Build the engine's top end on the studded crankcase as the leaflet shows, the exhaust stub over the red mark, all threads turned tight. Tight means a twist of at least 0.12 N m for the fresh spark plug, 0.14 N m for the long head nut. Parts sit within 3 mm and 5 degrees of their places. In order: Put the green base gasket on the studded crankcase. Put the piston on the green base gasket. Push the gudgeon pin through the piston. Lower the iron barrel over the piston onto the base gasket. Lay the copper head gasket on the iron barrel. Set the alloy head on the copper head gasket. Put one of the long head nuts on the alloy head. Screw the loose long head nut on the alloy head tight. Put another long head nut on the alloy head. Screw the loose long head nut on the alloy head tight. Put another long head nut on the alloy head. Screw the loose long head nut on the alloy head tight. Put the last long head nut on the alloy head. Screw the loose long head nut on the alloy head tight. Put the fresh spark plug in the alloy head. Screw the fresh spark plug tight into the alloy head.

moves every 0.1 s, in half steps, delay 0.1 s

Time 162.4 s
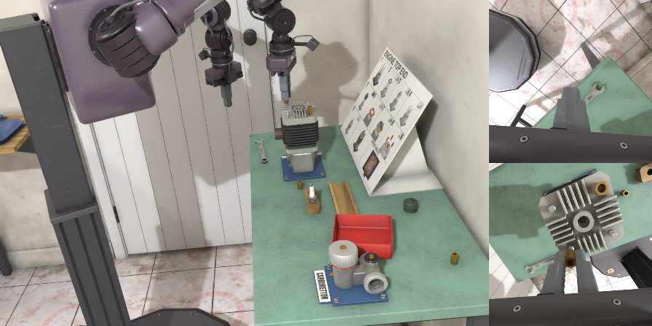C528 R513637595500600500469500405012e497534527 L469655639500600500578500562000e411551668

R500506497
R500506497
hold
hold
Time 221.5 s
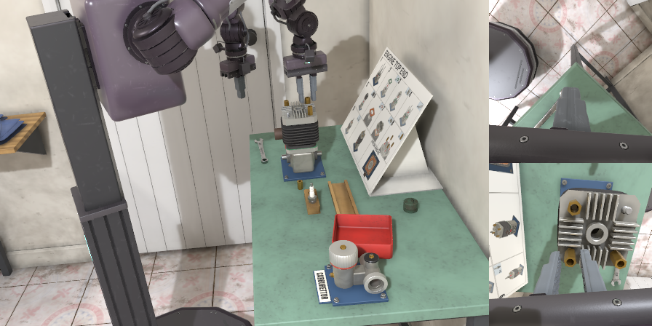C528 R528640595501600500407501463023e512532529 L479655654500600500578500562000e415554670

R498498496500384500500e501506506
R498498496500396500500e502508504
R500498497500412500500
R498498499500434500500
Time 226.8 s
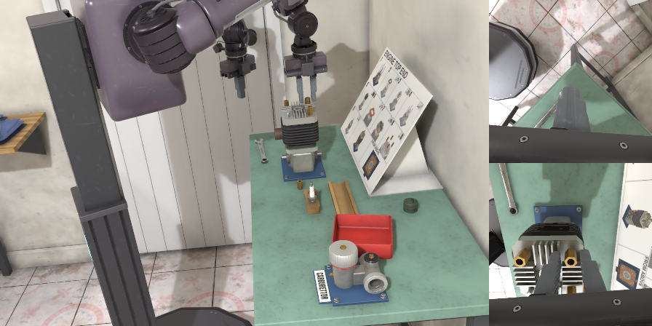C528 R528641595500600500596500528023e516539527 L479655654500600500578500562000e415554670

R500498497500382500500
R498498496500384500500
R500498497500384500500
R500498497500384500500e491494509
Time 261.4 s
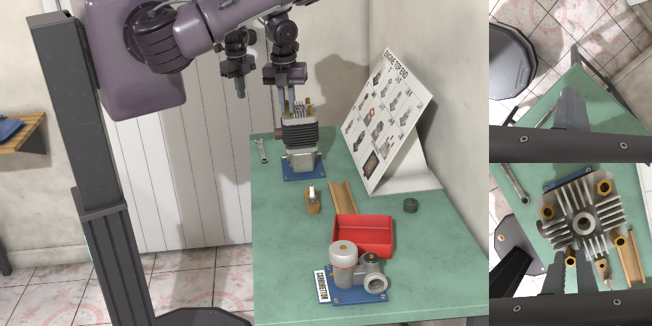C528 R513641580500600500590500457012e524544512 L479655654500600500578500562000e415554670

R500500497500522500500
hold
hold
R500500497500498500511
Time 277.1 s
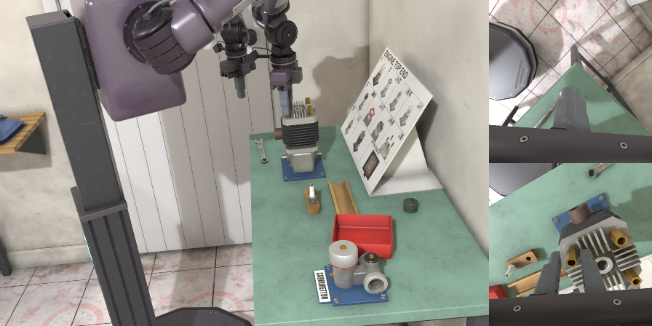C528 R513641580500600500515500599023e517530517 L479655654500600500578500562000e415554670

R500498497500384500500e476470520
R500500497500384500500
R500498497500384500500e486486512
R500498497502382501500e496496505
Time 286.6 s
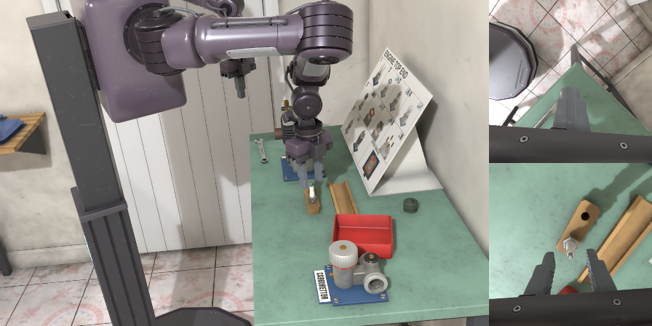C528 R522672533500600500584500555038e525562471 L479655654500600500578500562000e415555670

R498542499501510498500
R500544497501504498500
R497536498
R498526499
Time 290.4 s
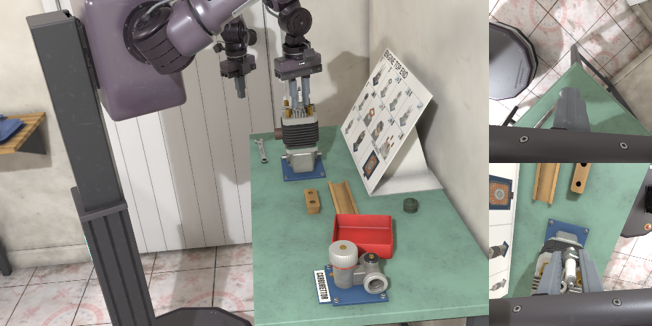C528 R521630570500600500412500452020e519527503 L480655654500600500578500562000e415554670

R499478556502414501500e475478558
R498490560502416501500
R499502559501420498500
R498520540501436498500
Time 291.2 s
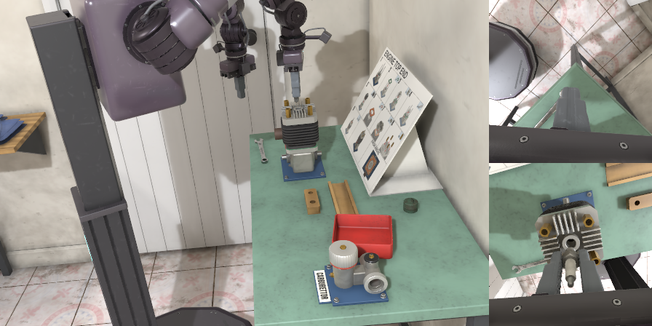C528 R521635588499600500487500401020e513526521 L480655654500600500578500562000e415554670

R498508496
hold
hold
hold
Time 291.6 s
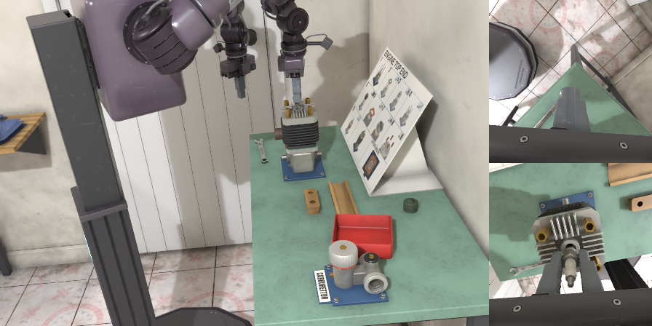C528 R520636588499600500487500401020e513527522 L479655654500600500578500562000e415554670

R500498497
hold
R498498496498498499500
R498500496
R500502497
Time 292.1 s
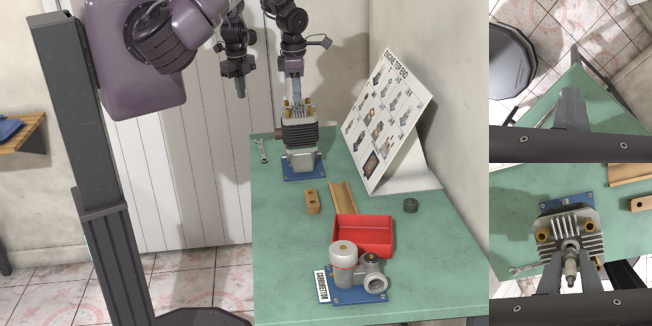C528 R520636588500600499488499401020e513527522 L480655654500600500578500562000e415554670

R500504497
R501504496
R501506496
R500508497
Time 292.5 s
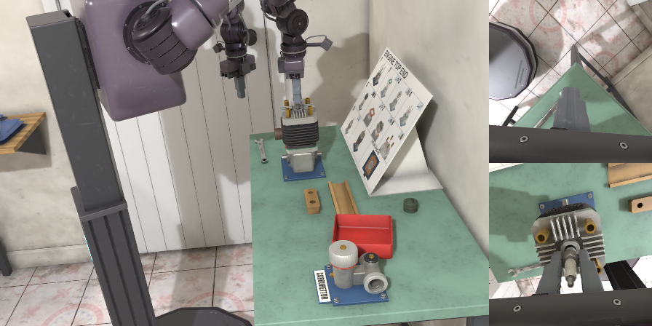C528 R521637588500600499488499401020e513528523 L479655654500600500578500562000e415554670

R497506498
R498502496
hold
hold
hold
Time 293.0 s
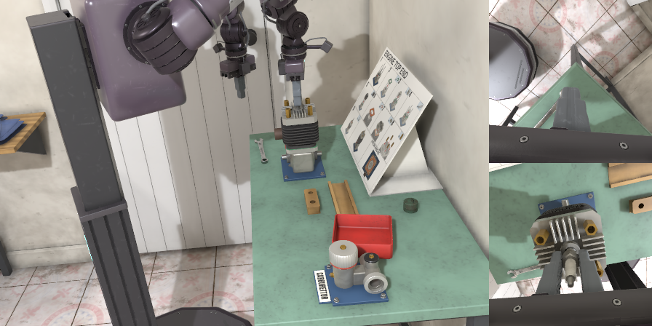C528 R521639588500600499488499401020e514528523 L479655654500600500578500562000e415554670

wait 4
R498498496502526501500
R498500496502554501500
R498502496500580500500
R500502497498598499500
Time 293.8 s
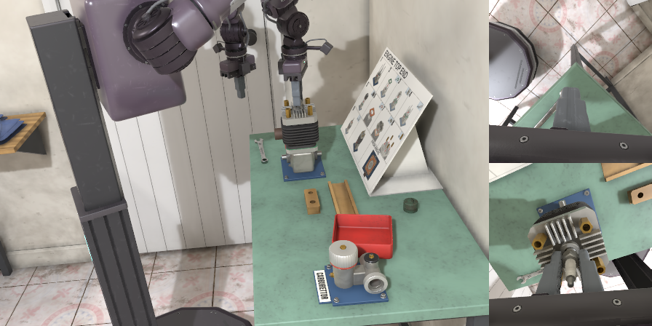C528 R521639588500600500461500408020e516532521 L479655654500600500578500562000e415554670

R498502496500606500500
R498500496501608498500
R500498497501608498500
R500498497500610500500
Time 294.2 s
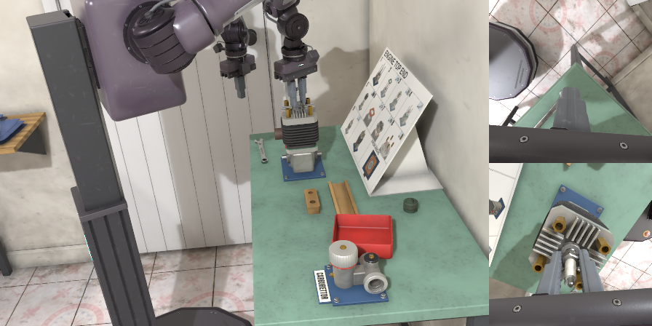C528 R521639587500600500406500465020e520539519 L480655654500600500578500562000e415554670

R500498497500610500500
R500498497501608498500e508526499
R500498497501608498500e501510506
R502498497500610500500e499506504
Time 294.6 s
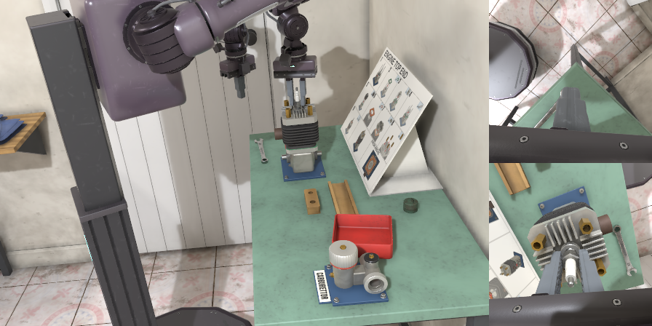C528 R520639587500600500411500545020e522544517 L479655654500600500578500562000e415554670

R502498497500610500500e499504504
R502498497498610499500e499502504
R502498497498608499500e497496508
R504498495498608499500e498502506
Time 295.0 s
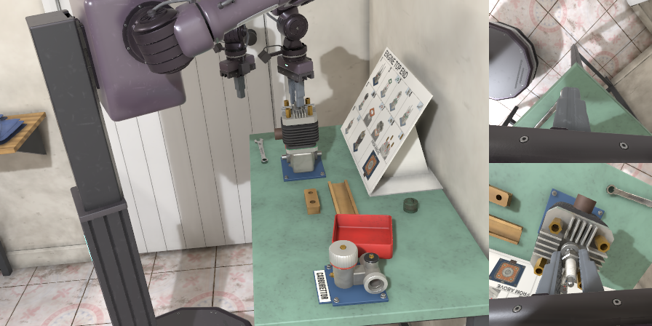C528 R520639588499600500474500597020e522544517 L479655654500600500578500562000e415554670

R504498495498610499500e498502506
R504498495498610499500e499504504
R502498494498610499500e497498508
R502498494498610499500e497498508
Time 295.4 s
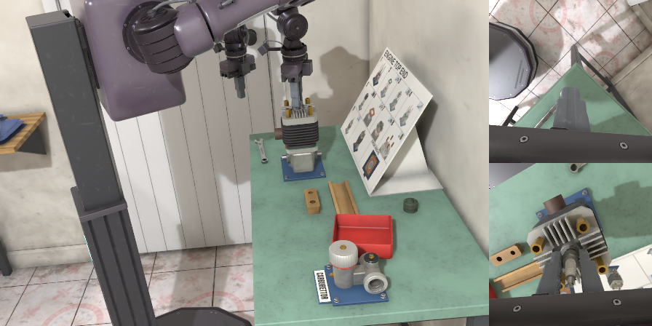C528 R520639588499600500553500585020e522545517 L479655654500600500578500562000e415554670

R502498494498608499500e497498508
R502498494498608499500e498502506
R500498493498610499500e498500506
R500498493498608499500e497498508
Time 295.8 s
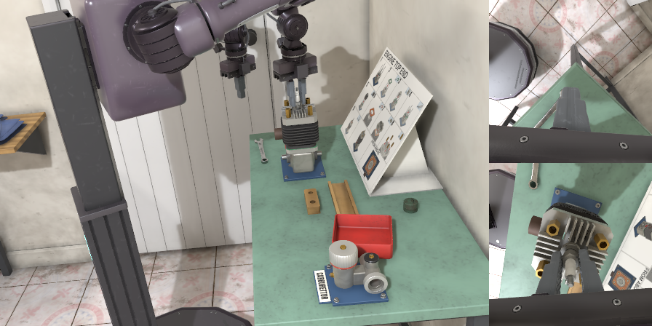C528 R520639588500600500598500518020e522545517 L479655654500600500578500562000e415554670

R500498493500596500500e496496509
R500498493500584500500
R500498493500562500500
R499498492499542502500
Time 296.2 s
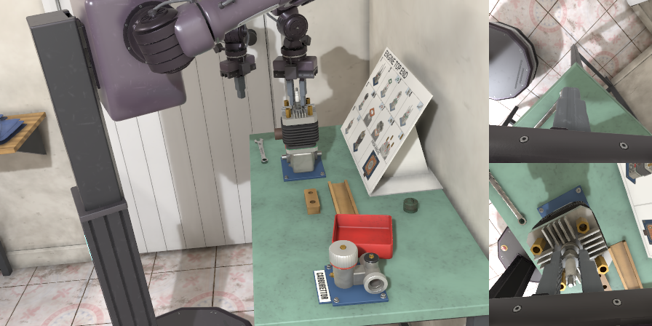C528 R521640588500600501587500451020e523546517 L479655654500600500578500562000e415554670

R499498492499522502500
hold
hold
R498498496500500500500
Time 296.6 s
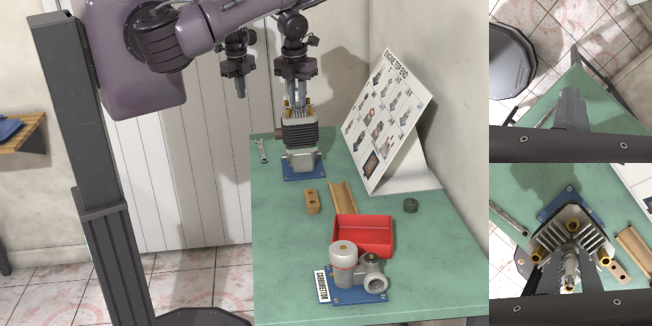C528 R521640588500600500579500439020e523547517 L479655654500600500578500562000e415554670

hold
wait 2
R500498497
hold
hold
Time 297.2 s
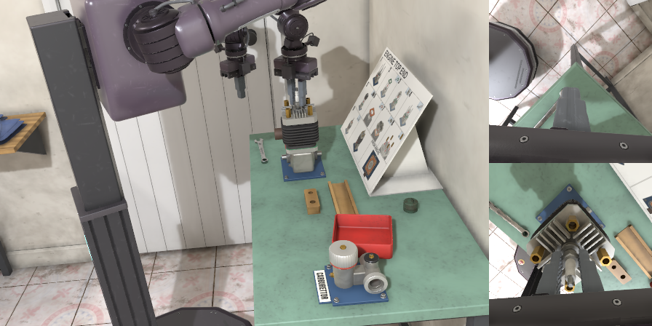C528 R521640588500600500579500439020e523547517 L479655654500600500578500562000e415554670

hold
R498498496500500500511
R499498494500498500500
R499498492500494500500e495488506
R499498492500490500500e493484510
R498498496500484500500e493484510
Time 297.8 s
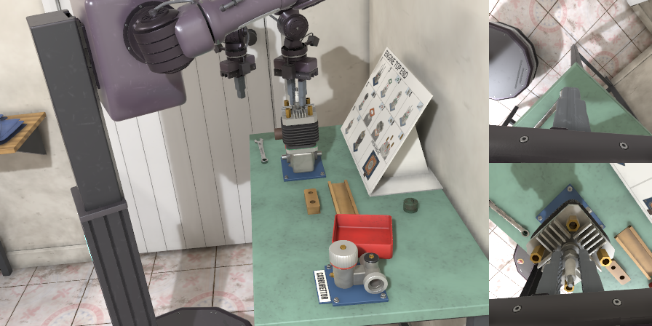C528 R521640587500600500581500441031e522545517 L480655654500600500578500562000e415554670

R498498496500464500500
R500498497500442500500
R498500499500416500500
R498500499500394500500
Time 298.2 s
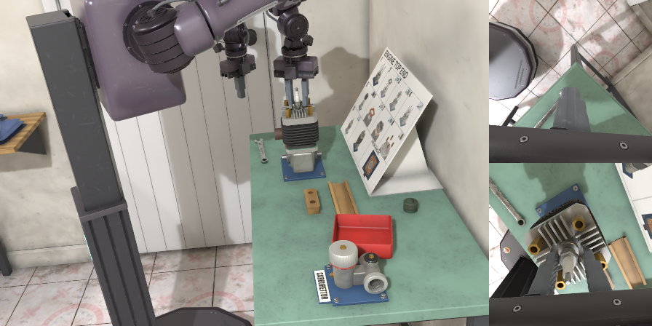C528 R521640587500600500598500481031e521541518 L480655654500600500578500562000e415554670

R498498496500384500500
R498498496500384500500
R498498496500384500500e481468516
R500498497500384500500
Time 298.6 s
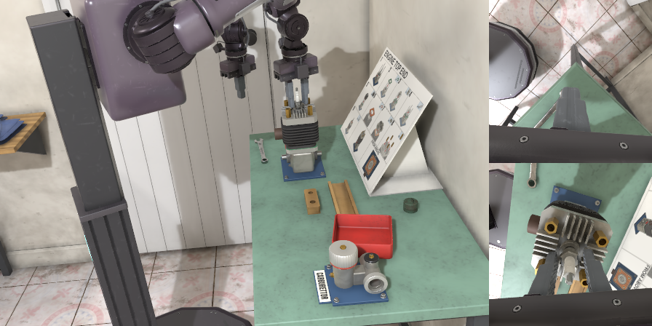C528 R521640587500600500583500555031e518535520 L479655654500600500578500562000e415554670

R500498497500384500500
R497498498502382501500e477470518
R498498496502384501500
R500498497500384500500
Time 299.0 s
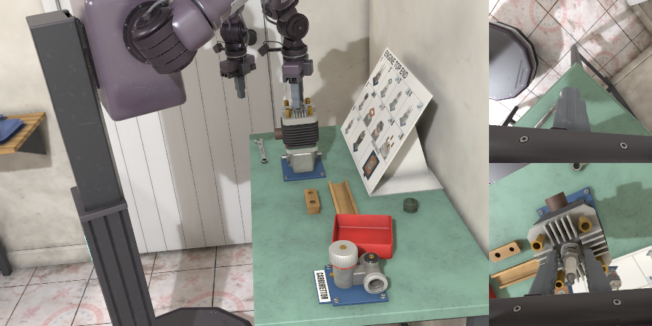C528 R521639587500600500509500600031e513528523 L479655654500600500578500562000e415554670

R500498497500384500500e490494510
R498498499502382501500e500504503
R498500496502384501500e502506501
R499500494501384498500e498502506
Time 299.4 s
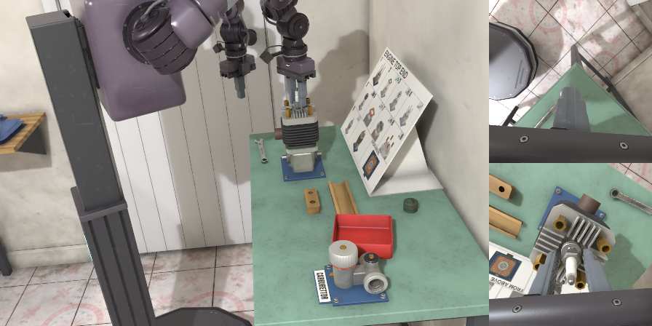C528 R521639588499600500429500570031e512526524 L479655654500600500578500562000e415554670

R498498496501382498500e498502506
R498498499500382500500e502504504
R500498497500384500500e499504504
R500498497500384500500e499502504
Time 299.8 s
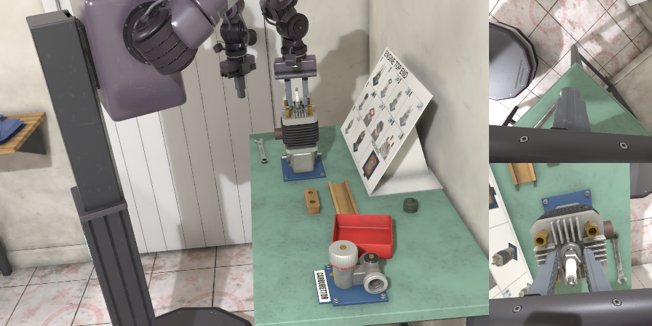C528 R521639588500600500401500488031e511526524 L479655654500600500578500562000e415554670

R500500497500382500500e498502506
R500498497500386500500e502506504
R498498496500396500500e507512500
R498498496500410500500
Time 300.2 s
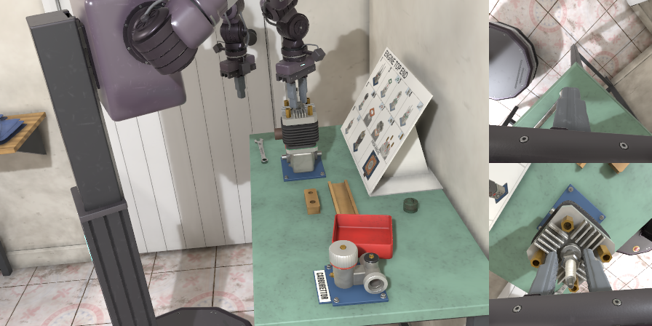C528 R521639587500600500445500417031e512526524 L479655654500600500578500562000e415554670

R500500497500434500500
R498498499500456500500
R498498499500478500500
hold
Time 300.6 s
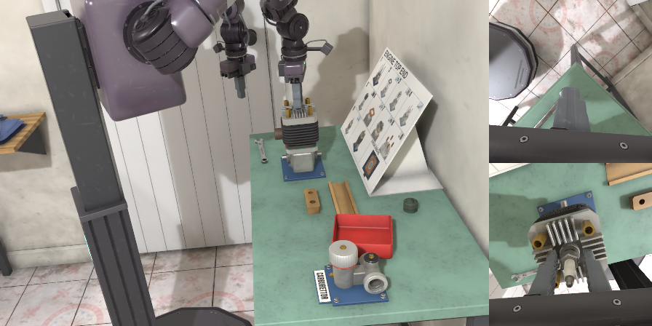C528 R521639588500600500486500401031e510524525 L479655654500600500578500562000e415554670

hold
hold
R498498496502502501469
R498498496502504501500
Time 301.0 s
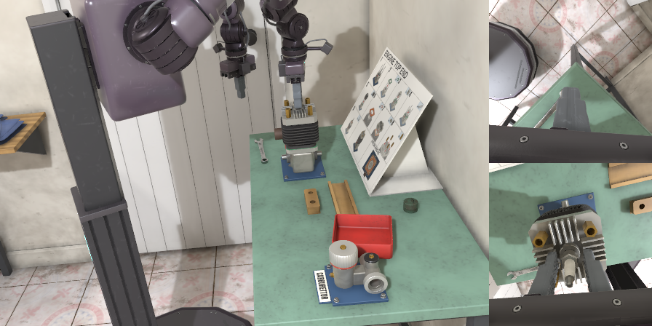C528 R521639587500600500487500401031e510525525 L480655654500600500578500562000e415554670

R497498498500508500500
R498498499500516500500
R500500497500536500500
R499500494500558500500
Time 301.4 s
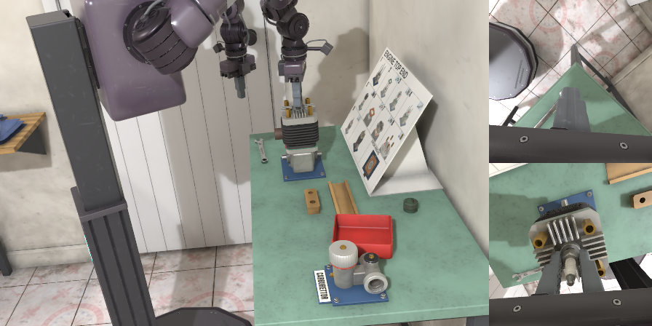C528 R521639588500600500466500406020e511526524 L479655654500600500578500562000e415554670

R499500494500584500500
R499500494500606500500
R499500494500616500500
R501500496500616500500
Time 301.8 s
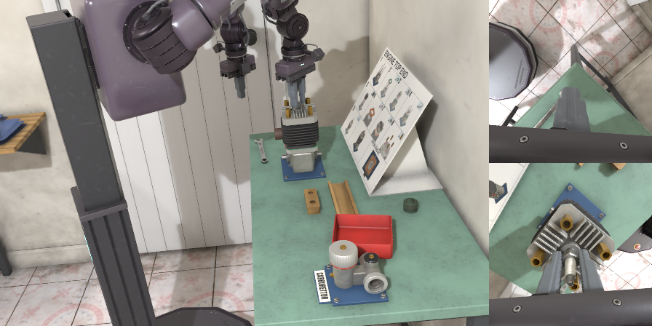C528 R521639588500600500414500449020e516532521 L479655654500600500578500562000e415554670

R501500496500616500500
R501500496500618500500
R501500496500618500500
R501500496500616500500
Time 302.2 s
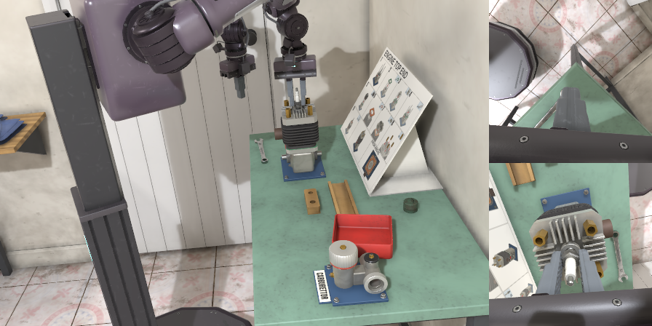C528 R520639588500600500406500534020e520540518 L479655654500600500578500562000e415554670

R501500496500616500500e508528499
R501500496500618500500
R501500496500618500500e502512504
R501500496500616500500e499502504
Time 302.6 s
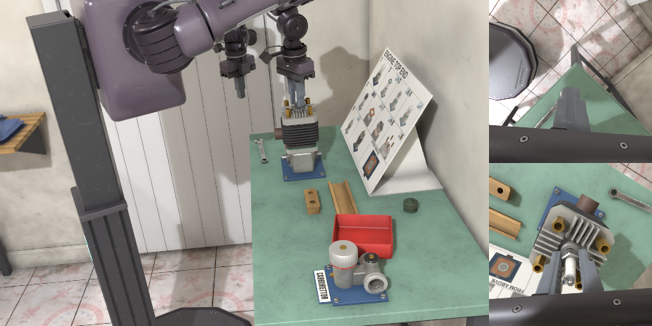C528 R520639588500600500468500595020e522544517 L479655654500600500578500562000e415554670

R502500494500616500500e498502506
R502500494500618500500e497500508
R502500494498618499500e499502504
R502500494498616499500e498500506
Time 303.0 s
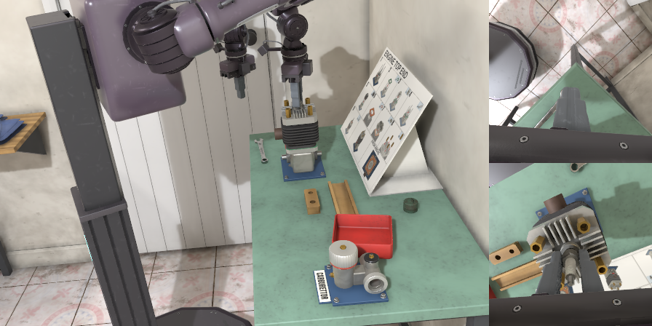C528 R520639588500600500553500585020e522545517 L479655654500600500578500562000e415554670

R502500494500618500500e499502504
R502500494500618500500e497500508
R502500494498618499500e497500508
R500500493498614499500e499502504
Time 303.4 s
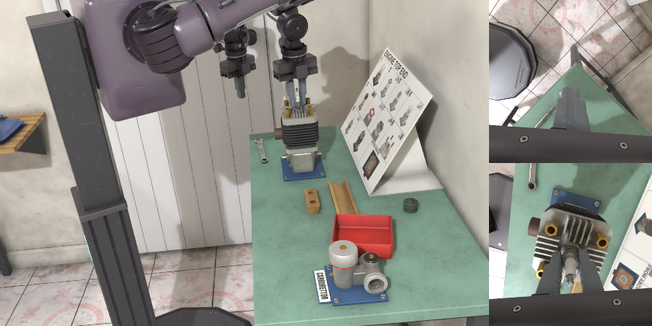C528 R521640588500600500599500512020e522544517 L479655654500600500578500562000e415554670

R500500493500604500500e500504503
R500500493499590502500e497498508
R500500493499566502500
R500500493500544500500
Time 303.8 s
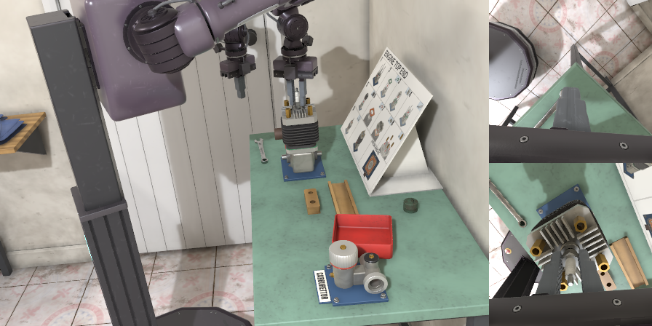C528 R521640588500600500585500448020e522545517 L479655654500600500578500562000e415554670

R500500493500522500500
hold
hold
R498498496500500500500
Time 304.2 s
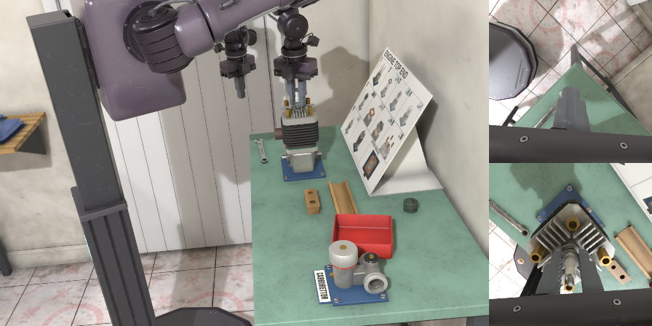C528 R521640588500600500580500439020e523546517 L479655654500600500578500562000e415554670

hold
hold
hold
R498498496500500500500
hold
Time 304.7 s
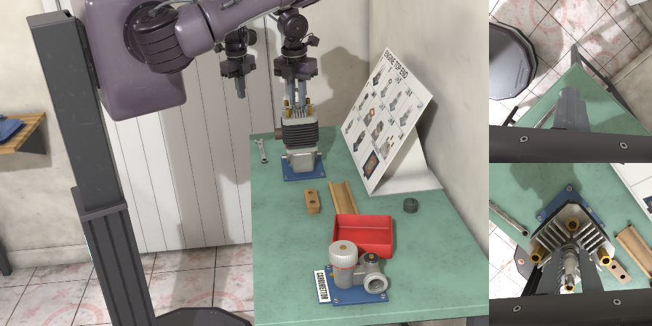C528 R521640588500600500579500439020e522546517 L480655654500600500578500562000e415554670

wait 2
R498498496500498500511
R499498494500496500500
R500500493500494500500
R500500493500490500500
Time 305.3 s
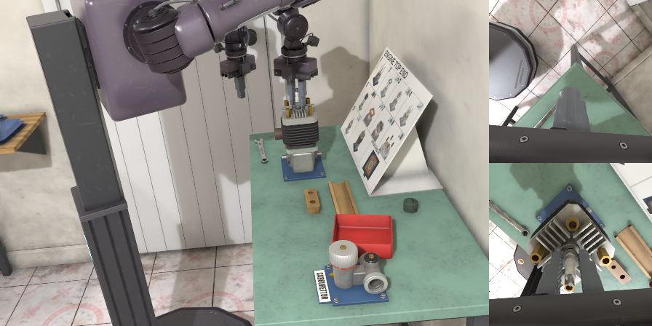C528 R521640587500600500580500440031e523546517 L479655654500600500578500562000e415554670

R500498497500484500500
R498498499500466500500
R498498499500442500500
R497498498500414500500e489476512
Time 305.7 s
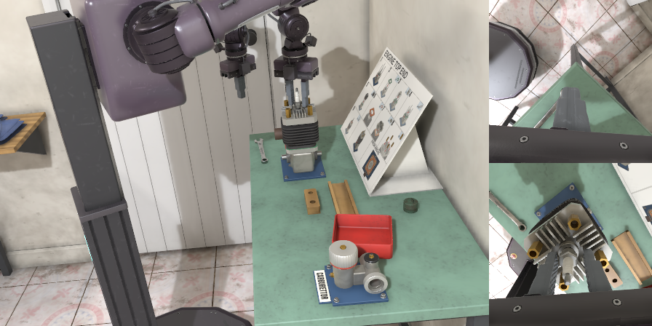C528 R521640587500600500591500458031e522544518 L480655654500600500578500562000e415554670

R497498498500394500500
R500498497500386500500
R500500497500384500500e485472514
R500500497502384501500
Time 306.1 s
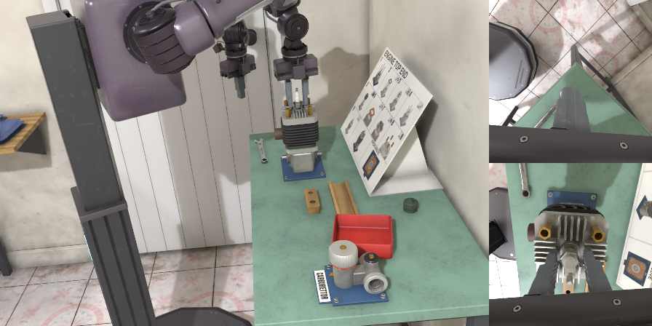C528 R521640587500600499594500535031e519537520 L479655654500600500578500562000e415554670

R497498498502382501500e481470516
R498498496501384498500
R498498496501384498500e477468518
R500498497500384500500
